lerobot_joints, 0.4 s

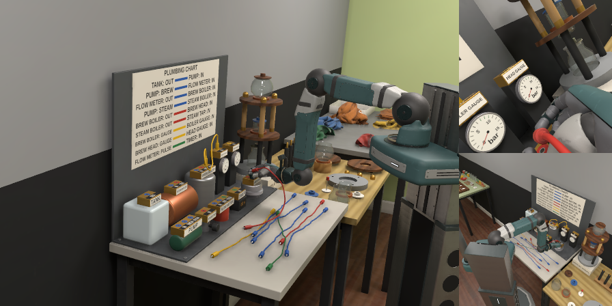R joints 54 77 104 -78 82, 445 -461 105, 93 -26 -26, -27 -96 -3, 12, tips 17 28 107, 17 66 108, 6 43 74. Torso joints 779. Base. Camera 1060 1523 777, -25 -93 -27, -97 24 6
{"j1.pos": 53.6, "j2.pos": 76.8, "j3.pos": 104.3, "j4.pos": -78.3, "j5.pos": 82.0, "grip.pos": 13, "thumb_x.pos": 17.4, "thumb_y.pos": 27.7, "thumb_z.pos": 106.8, "index_x.pos": 17.3, "index_y.pos": 66.2, "index_z.pos": 107.6, "middle_x.pos": 6.1, "middle_y.pos": 43.5, "middle_z.pos": 74.1, "t1.pos": 778.8, "forward.pos": 0.0, "left.pos": 0.0, "turn_left.pos": 0.0}

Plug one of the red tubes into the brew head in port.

{"j1.pos": 54.6, "j2.pos": 74.3, "j3.pos": 108.2, "j4.pos": -79.6, "j5.pos": 81.9, "grip.pos": 12, "thumb_x.pos": 16.8, "thumb_y.pos": 28.0, "thumb_z.pos": 107.4, "index_x.pos": 17.2, "index_y.pos": 66.1, "index_z.pos": 107.5, "middle_x.pos": 6.3, "middle_y.pos": 43.7, "middle_z.pos": 74.3, "t1.pos": 778.8, "forward.pos": 0.0, "left.pos": 0.0, "turn_left.pos": 0.0}
